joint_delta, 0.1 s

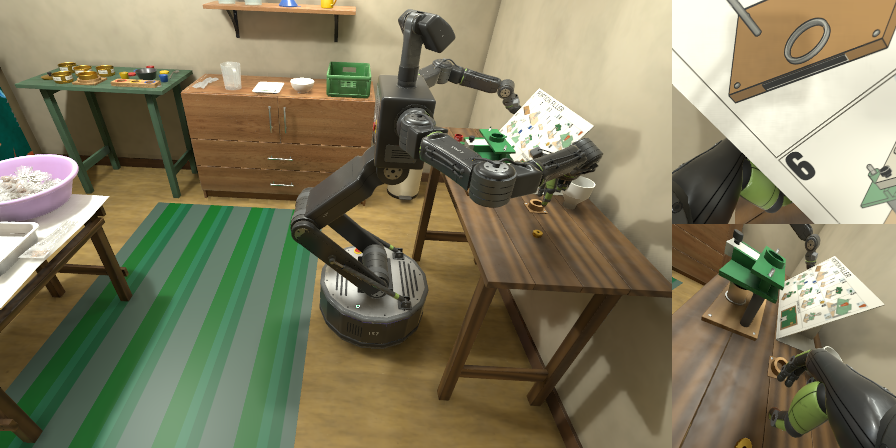R joints 92 69 -87 99 117 -67 -45, 454 -271 902, -1 0 -100, 32 95 0, 37, tips 15 21 124, 24 73 125, 6 73 125, -10 40 66, -21 39 60. L joints 97 57 -106 75 82 -46 23, 618 392 844, 0 0 -100, -100 0 0, 38, tips 15 -20 125, 24 -74 125, 7 -73 125, -10 -40 66, -22 -39 60. Torso joints 308. Base. Camera -157 -1244 1476, -2 80 -60, 100 5 3

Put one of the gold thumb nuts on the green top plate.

R450542503461526487379499t500500500i500500500m500499500r500500499l501501499 L499499500499500500500501t500500499i500501500m500500500l500500500 B500500500
